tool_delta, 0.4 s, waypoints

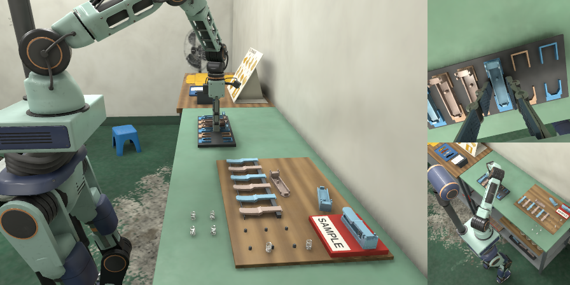R 8 394 1166, 0 100 0, 5 0 -100, 34. Base. Camera 435, 0 38 93, 100 0 0

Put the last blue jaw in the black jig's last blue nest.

R500500486500500500501 B500500500
